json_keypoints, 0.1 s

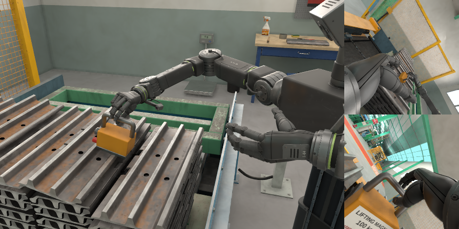R 560 -389 1278, 77 20 -61, 40 58 70, 32, tips 13 17 105, 20 61 106, 5 63 105, -8 34 56, -18 33 50. L 430 57 1443, -18 -98 5, -96 18 23, 81, tips 13 10 103, 18 -89 104, 3 -89 105, -11 -90 102, -24 -88 86. Camera 800 400 1691, -44 -78 -44, -87 49 0
{"right": {"points": [468.1, -413.0, 1350.5, 549.8, -403.9, 1259.4, 570.8, -373.4, 1296.1], "thumb": [12.6, 17.3, 104.5], "index": [19.7, 61.4, 105.7], "middle": [5.1, 62.7, 105.4], "ring": [-8.3, 33.7, 55.6], "little": [-17.8, 32.8, 50.1]}, "left": {"points": [450.9, 174.8, 1436.9, 381.7, 66.0, 1454.2, 477.9, 47.7, 1431.2], "thumb": [12.6, 10.3, 103.3], "index": [17.8, -89.0, 104.3], "middle": [3.4, -89.5, 105.3], "ring": [-10.6, -90.1, 102.1], "little": [-23.6, -87.9, 85.7]}}

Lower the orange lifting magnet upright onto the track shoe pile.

{"right": {"points": [474.6, -410.7, 1343.7, 558.1, -399.4, 1255.4, 575.9, -373.5, 1286.8], "thumb": [13.0, 23.4, 103.5], "index": [19.7, 57.4, 105.2], "middle": [5.1, 58.7, 104.9], "ring": [-8.3, 33.8, 55.2], "little": [-17.2, 32.9, 50.3]}, "left": {"points": [451.1, 174.8, 1436.6, 381.8, 66.1, 1454.0, 478.0, 47.7, 1431.2]}}
